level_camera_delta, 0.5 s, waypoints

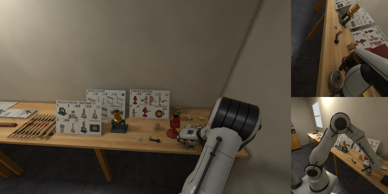R 315 782 551, 13 97 19, -82 0 57, 45, tips 21 21 176, 21 112 178, 8 62 105, -14 57 94, -30 56 84. Base. Camera 813, 0 53 85, 100 0 0

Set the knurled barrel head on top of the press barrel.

R500508500501500500499t500503500i500498500m501500499r500500501l500500500 B500500500
